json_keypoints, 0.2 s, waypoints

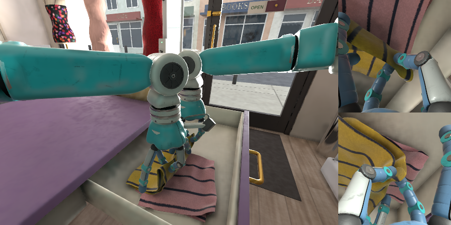R 510 -157 779, -7 -4 -100, -82 -57 8, 0, tips 0 -6 120, 75 0 122, 0 6 120, -82 0 119. L 413 -70 779, -5 -4 -100, -82 -57 6, 0, tips 0 7 121, 76 0 122, 0 -6 120, -75 0 122. Base. Head -12 26. Camera 167 -19 1044, 88 -19 -44, -21 -98 0
{"right": {"points": [517.9, -152.8, 898.7, 518.1, -151.6, 778.2, 501.7, -162.9, 779.8], "thumb": [0.0, -5.6, 120.2], "index": [75.4, 0.0, 121.6], "middle": [0.0, 6.5, 120.1], "ring": [-82.5, 0.0, 119.2]}, "left": {"points": [419.7, -66.1, 899.1, 405.0, -76.0, 780.0, 421.5, -64.7, 778.7], "thumb": [0.0, 7.1, 120.6], "index": [75.5, 0.0, 121.7], "middle": [0.0, -5.8, 120.2], "ring": [-75.2, 0.0, 121.7]}, "base": [0.0, 0.0, 0.000], "head": [-0.208, 0.454]}

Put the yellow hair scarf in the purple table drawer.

{"right": {"points": [514.3, -161.1, 884.5, 509.3, -163.1, 764.2, 493.0, -174.4, 766.8], "thumb": [0.0, 12.2, 106.9], "index": [75.5, 0.0, 121.6], "middle": [0.0, -19.6, 98.8], "ring": [-84.2, 0.0, 117.4]}, "left": {"points": [415.6, -74.3, 885.2, 396.3, -87.6, 767.1, 412.7, -76.3, 764.9], "thumb": [0.0, -11.6, 107.0], "index": [75.8, 0.0, 121.8], "middle": [0.0, 20.4, 98.0], "ring": [-75.9, 0.0, 121.6]}, "base": [0.1, 0.0, 0.000], "head": [-0.210, 0.454]}
